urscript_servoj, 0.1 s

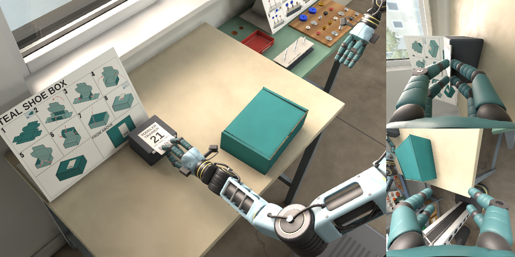R joints 47 76 -61 100 -62 66 -79, 431 -261 931, 0 64 -77, 0 -77 -64, 64, tips 18 -40 131, 19 40 131, -19 40 131, -19 -40 131. L joints 29 53 -59 72 -74 -23 142, 644 384 859, 98 -2 -20, -20 0 -98, 0, tips 18 6 132, 19 -8 132, -19 -9 131, -19 6 132. Torso joints 733. Base. Camera 109 854 1866, 42 -45 -79, -72 -69 1
servoj([0.8146, 1.3203, -1.0726, 1.7538, -1.0886, 1.1528, -1.3859]) # right
rq_move(110) # right
set_thumb([0.018, -0.040, 0.131]) # right
set_index([0.019, 0.040, 0.131]) # right
set_middle([-0.019, 0.040, 0.131]) # right
set_ring([-0.019, -0.040, 0.131]) # right
servoj([0.5031, 0.9170, -1.0297, 1.2618, -1.2927, -0.4078, 2.4828]) # left
rq_move(255) # left
set_thumb([0.018, 0.006, 0.132]) # left
set_index([0.019, -0.008, 0.132]) # left
set_middle([-0.019, -0.009, 0.131]) # left
set_ring([-0.019, 0.006, 0.132]) # left
set_torso([0.733])
set_base([0.000, 0.000, 0.0000])

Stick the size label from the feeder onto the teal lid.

rq_move(108) # right
servoj([0.5043, 0.9154, -1.0297, 1.2595, -1.2936, -0.4068, 2.4837]) # left
rq_move(254) # left
set_thumb([0.018, -0.007, 0.125]) # left
set_index([0.019, 0.012, 0.122]) # left
set_middle([-0.019, 0.009, 0.122]) # left
set_ring([-0.019, -0.013, 0.122]) # left
set_base([0.000, 0.000, -0.0001])
